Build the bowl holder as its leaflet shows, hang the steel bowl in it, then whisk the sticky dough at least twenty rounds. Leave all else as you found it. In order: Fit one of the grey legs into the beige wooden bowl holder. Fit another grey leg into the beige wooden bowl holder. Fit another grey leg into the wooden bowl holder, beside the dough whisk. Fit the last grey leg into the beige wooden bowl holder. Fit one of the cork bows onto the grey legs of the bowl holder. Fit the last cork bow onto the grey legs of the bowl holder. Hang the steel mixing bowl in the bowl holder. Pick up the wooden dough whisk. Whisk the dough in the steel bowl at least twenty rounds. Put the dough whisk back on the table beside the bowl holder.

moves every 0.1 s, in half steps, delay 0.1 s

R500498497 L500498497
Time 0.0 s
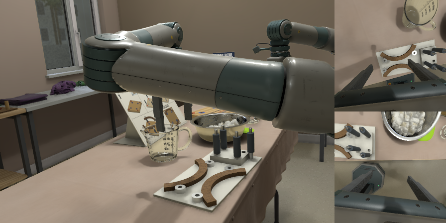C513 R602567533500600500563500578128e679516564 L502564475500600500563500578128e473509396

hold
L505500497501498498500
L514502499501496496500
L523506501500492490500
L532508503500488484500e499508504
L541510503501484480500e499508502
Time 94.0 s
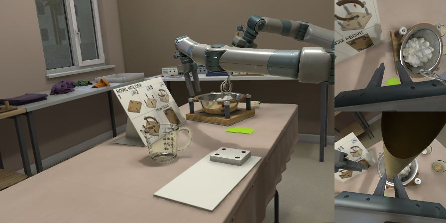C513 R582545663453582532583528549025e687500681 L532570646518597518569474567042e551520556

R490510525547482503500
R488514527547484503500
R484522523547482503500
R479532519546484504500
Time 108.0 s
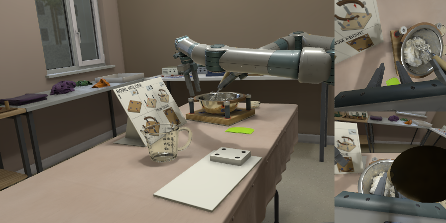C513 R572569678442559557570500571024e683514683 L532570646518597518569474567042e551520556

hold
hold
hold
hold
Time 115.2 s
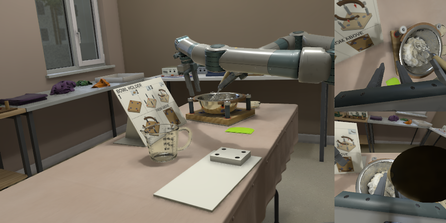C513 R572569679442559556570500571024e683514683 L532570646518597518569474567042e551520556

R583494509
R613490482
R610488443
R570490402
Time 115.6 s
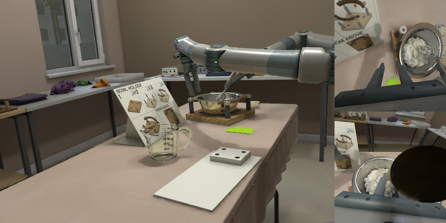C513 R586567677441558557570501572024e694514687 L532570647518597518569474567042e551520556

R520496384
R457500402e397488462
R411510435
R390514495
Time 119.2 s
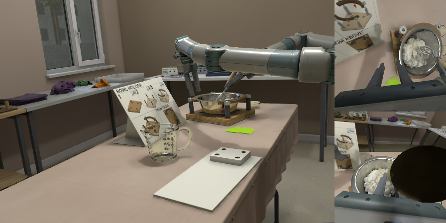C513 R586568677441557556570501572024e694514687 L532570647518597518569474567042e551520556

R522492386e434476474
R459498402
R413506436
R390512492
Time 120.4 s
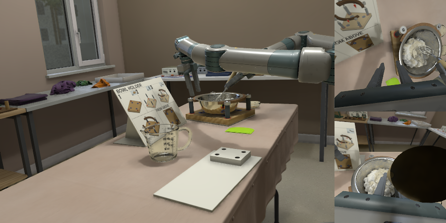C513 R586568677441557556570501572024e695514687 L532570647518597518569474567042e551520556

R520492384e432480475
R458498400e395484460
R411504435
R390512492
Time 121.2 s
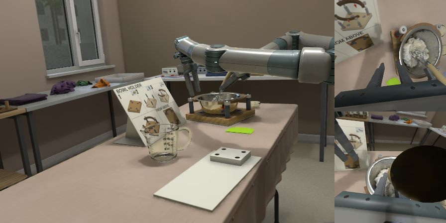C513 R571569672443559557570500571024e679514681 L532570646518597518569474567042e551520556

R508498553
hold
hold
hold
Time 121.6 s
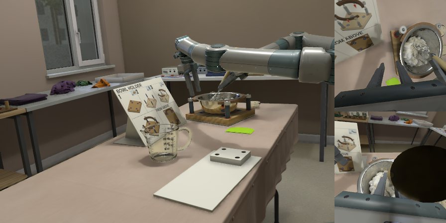C513 R572569678442559556570501572024e684515683 L532570646518597518569474567042e551520556

hold
R544496510
R585492510
R613490482
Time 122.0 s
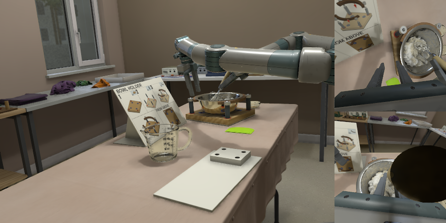C513 R577569680442558557570500571024e688514685 L532570646518597518569474567042e551520556

R611488441
R570488402e488482493
R520492384e434476474
R457500402
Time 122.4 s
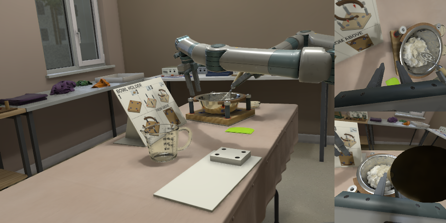C513 R590567668442558557570501571024e691512685 L532570647518597518569474567042e551520556

R411508435
R389514494
R392512546
R430508590
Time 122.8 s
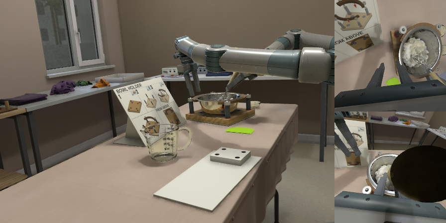C513 R576568663444559558571499570024e676512679 L532570646518597518569474567042e551520556

R480502613
R542494600
R589490565
R612490502
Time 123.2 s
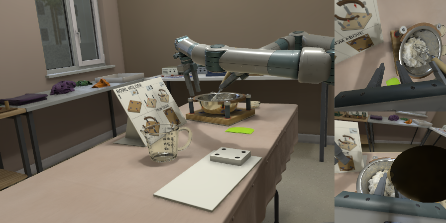C513 R577569679442559556570501572024e688514685 L532570647518597518569474567042e551520556

R610488445
R570490402
R520492384
R459500402e397486462
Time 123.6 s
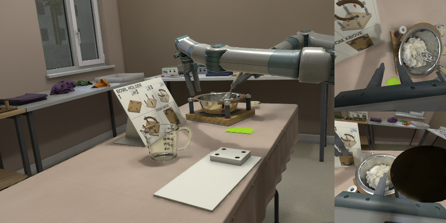C513 R590567668442558557570501571024e691513686 L532570646518597518569474567042e551520556

R411506435
R390514492
R392514546
R432508592
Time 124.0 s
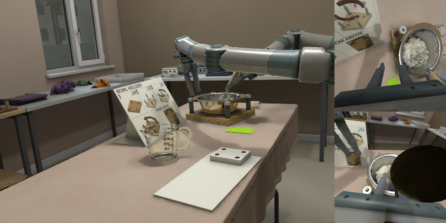C513 R576568663444559558571499570024e676512679 L532570646518597518569474567042e551520556

R481504614
R542494600
R589492565
R612490502
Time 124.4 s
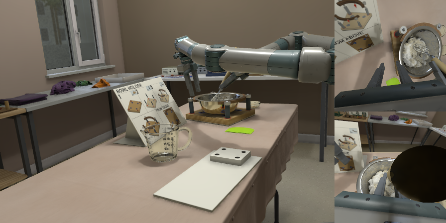C513 R577569679442559556570501572024e688514685 L532570647518597518569474567042e551520556

R611488447
R572488404
R522492386e434478474
R459500402
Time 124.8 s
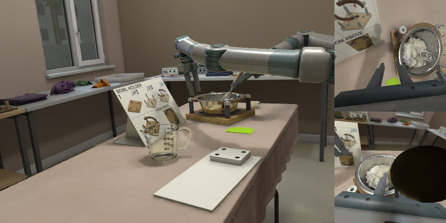C513 R590567668442558557570501571024e691513686 L532570646518597518569474567042e551520556

R411506435
R390512492
R392512546
R432508592
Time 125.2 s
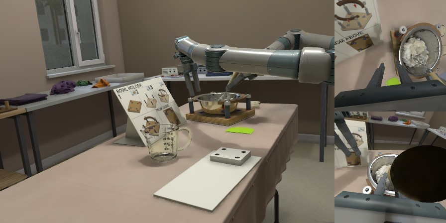C513 R576568663444559558571499570024e676512679 L532570646518597518569474567042e551520556

R480504613
R543496598
R590492564
R612490502
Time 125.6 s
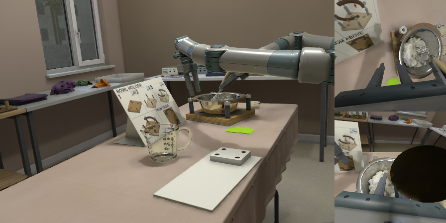C513 R577569679442559556570501572024e688514685 L532570646518597518569474567042e551520556

R609488447
R569490404e489478494
R522492386e434476474
R459500402
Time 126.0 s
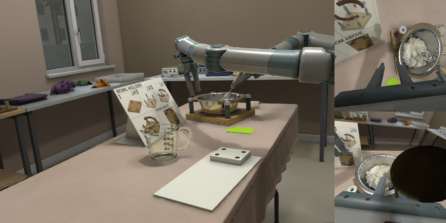C513 R590567668442558557570501571024e691512685 L532570646518597518569474567042e551520556

R413506436
R390512492
R392512546
R432508592
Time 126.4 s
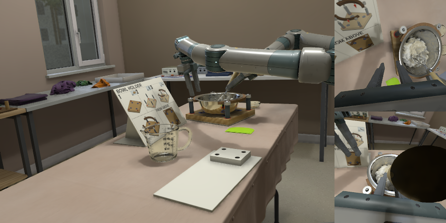C513 R576568663444559558571499570024e676512679 L532570646518597518569474567042e551520556

R480504613
R543496598
R590492564
R614490503
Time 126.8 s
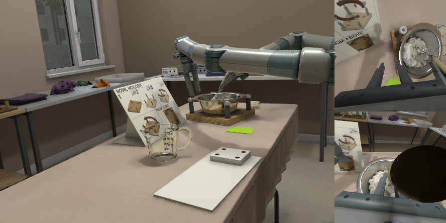C513 R577569679442559556570501572024e688514685 L532570646518597518569474567042e551520556

R610490448
R570490402
R520492384
R459500402e397486462
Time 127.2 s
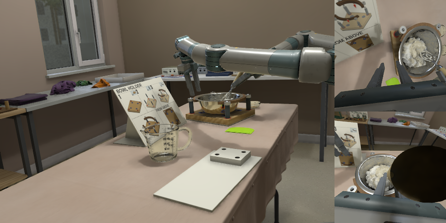C513 R590567668442558557570501571024e691513685 L532570646518597518569474567042e551520556

R413504436
R391504488
R394494534
R421474564
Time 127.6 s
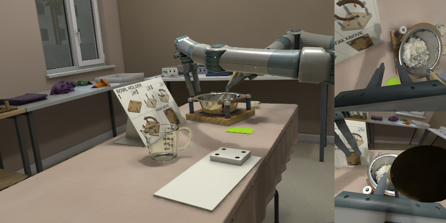C513 R576568663444559558571499570024e676512679 L532570646518597518569474567042e551520556

R454458571
R482458553
R497470529
hold
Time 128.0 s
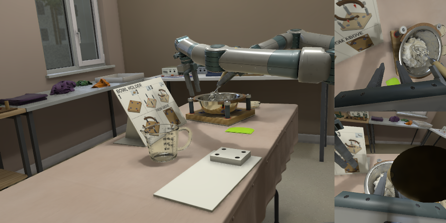C513 R570563672442559557570500571024e679510680 L532570646518597518569474567042e551520556

hold
hold
hold
R511482499
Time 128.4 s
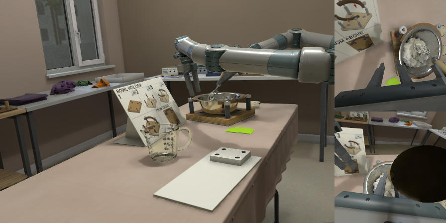C513 R569562673442559557570500571024e679510680 L532570646518597518569474567042e551520556

R524466496
R542440493493502499500
R556424486486506499500
R552426478473510498500
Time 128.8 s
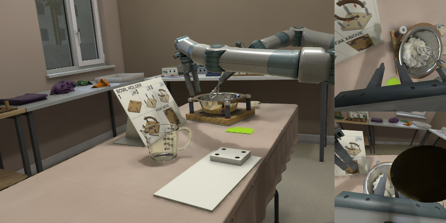C513 R574555672443560556571502571024e684506681 L532570646518597518569474567042e551520556

R541440472463514498500
R525460469454516496500
R518470468451518496500
R514476467451518496500
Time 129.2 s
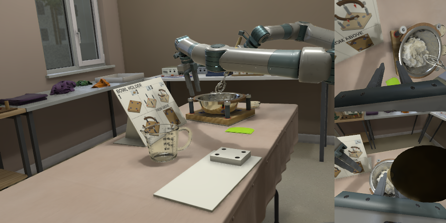C513 R580547668448573545577516562024e687501681 L532570646518597518569474567042e551520556

R514480467451518496500
R514484467451518496500
R515490469451516496500
R517496470451516496500
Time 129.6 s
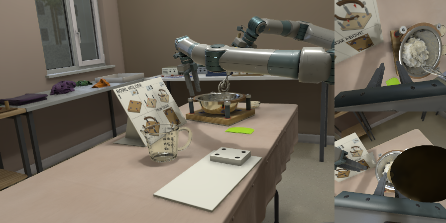C513 R582545663454584528583529548024e688501681 L532570646518597518569474567042e551520556

R519500471453518497500
R520506473453518497500
R522510474451518496500e517530514
R523516475451518496500e523534516
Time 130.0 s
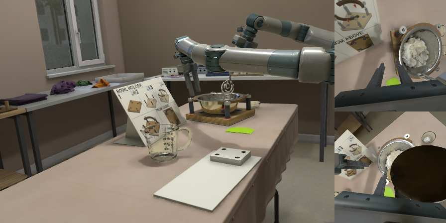C513 R585546658457590509587538530024e690505683 L532570646518597518569474567042e551520556

R525522476451518496500
R526526478451518496500
R528532479451516496500
R531538481450516498500
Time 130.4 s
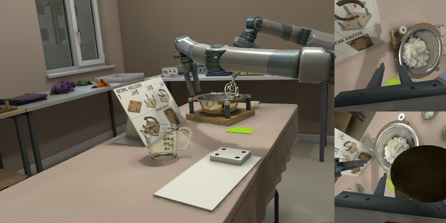C513 R589550655459591488590542510024e695511686 L532570646518597518569474567042e551520556

R531542481450518498500
R534548484451518496500
R533552486451518496500
R536558488453516497500
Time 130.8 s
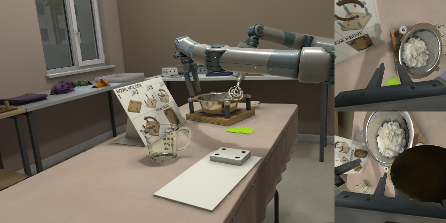C513 R594558653459585468591540489024e703522690 L532570647518597518569474567042e551520556

R537564489453518497500
R539568491451518496500
R539572493451518496500
R539574493451516496500e561580501
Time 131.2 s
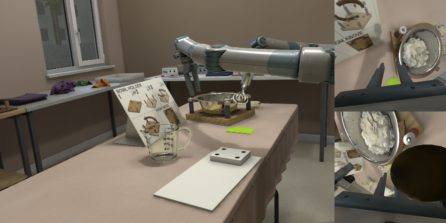C513 R600569651456575450590533470024e713536692 L532570647518597518569474567042e551520556

R539574496451516496500
R539576496451518496500
R541576498451518496500
R541578498453518497500
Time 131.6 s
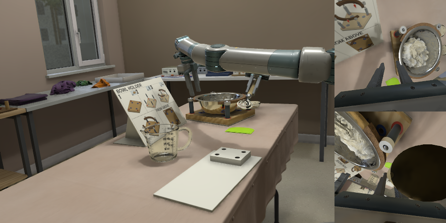C513 R606581651452560436586520454024e724548691 L532570647518597518569474567042e551520556

R541580498453518497500
R540588499454516496500
R537596499459514497500
R526586500468512497500
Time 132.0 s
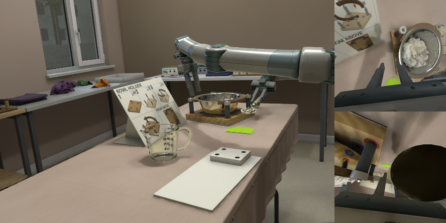C513 R613595651446542427582505443024e733562687 L532570647518597518569474567042e551520556

R517570498
R508542496
R503520497
hold
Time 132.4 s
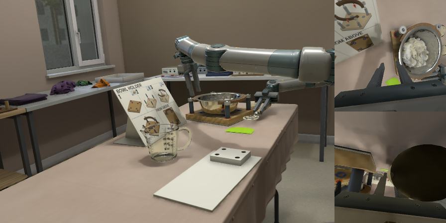C513 R615605651444537426580500440024e735568685 L532570647518597518569474567042e551520556

hold
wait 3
R498496496500500500500
hold
R497496495
